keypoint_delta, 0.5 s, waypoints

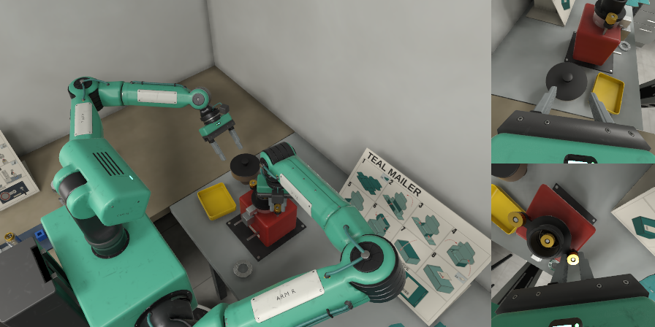R 45 965 657, 0 100 -1, 100 0 -8, 21. L -100 1014 924, 45 74 -50, -75 1 -66, 65. Base. Camera 1142, -4 76 65, 100 5 0

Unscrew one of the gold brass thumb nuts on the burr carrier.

R501500499529499482469500522 L532448484463537558426537494 B500500500
